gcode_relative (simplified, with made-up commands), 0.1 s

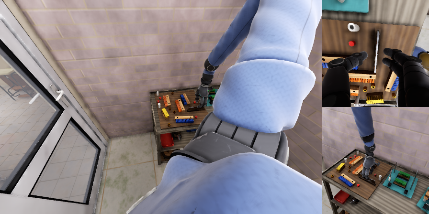R 351 -793 96, 0 0 -100, -80 59 0, 42, tips 0 -33 176, 15 31 178, -15 32 178. Base. Head -46 44. Camera 110 -68 735, 49 -51 -70, -72 -69 0

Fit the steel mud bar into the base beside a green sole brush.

G91 G1 X0.5 Y2.8 Z-1.6 A0.0 B0.0 C0.0 S42.2
